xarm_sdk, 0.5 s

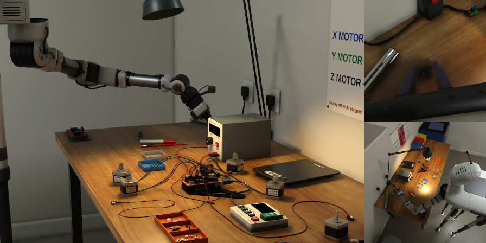R 930 30 31, 61 -22 -76, -33 -95 1, 34. Base. Camera 88 -2060 548, 31 93 -21, 95 -32 0
arm.set_servo_cartesian([930.0, 30.5, 30.7, 179.6, -40.7, -18.8])
arm.set_gripper_position(262)
base.move(0.0, 0.0, 0.0)

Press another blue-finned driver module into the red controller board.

arm.set_servo_cartesian([931.0, 30.8, 30.7, 179.6, -40.7, -18.8])
arm.set_gripper_position(0)
base.move(-0.1, -0.1, 0.0)
